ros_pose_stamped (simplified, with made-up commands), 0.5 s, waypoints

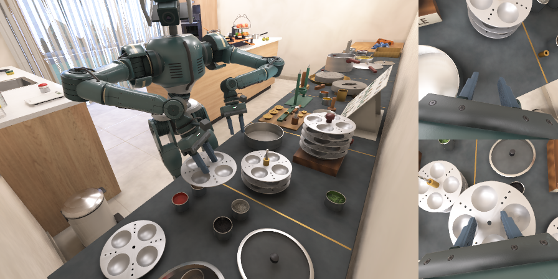R 555 -194 933, 42 23 -88, 48 -88 0, 52. L 388 75 883, 45 -14 -88, -29 -96 1, 42. Base. Camera 1002 -474 1350, -72 46 -52, 57 82 -7
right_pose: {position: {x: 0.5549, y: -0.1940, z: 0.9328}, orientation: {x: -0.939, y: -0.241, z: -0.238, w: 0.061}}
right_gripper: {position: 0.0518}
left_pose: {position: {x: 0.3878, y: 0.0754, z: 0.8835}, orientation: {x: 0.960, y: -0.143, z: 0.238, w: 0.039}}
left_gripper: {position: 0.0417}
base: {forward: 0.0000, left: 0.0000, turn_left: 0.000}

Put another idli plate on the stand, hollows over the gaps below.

right_pose: {position: {x: 0.5549, y: -0.1944, z: 0.9332}, orientation: {x: -0.939, y: -0.240, z: -0.238, w: 0.060}}
right_gripper: {position: 0.0420}
left_pose: {position: {x: 0.3877, y: 0.0755, z: 0.8835}, orientation: {x: 0.960, y: -0.143, z: 0.238, w: 0.039}}
base: {forward: 0.0446, left: 0.0131, turn_left: 0.002}
